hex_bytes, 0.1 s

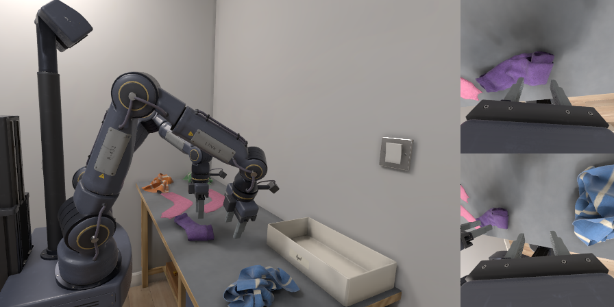R 21 320 734, -18 91 37, 40 42 -82, 53. L -102 369 964, 0 100 0, 25 0 -97, 55. Base. Camera 1231, 1 14 99, 100 -4 0

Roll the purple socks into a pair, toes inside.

80180580080080080084F7F98328078A080D7FD7EF800800800
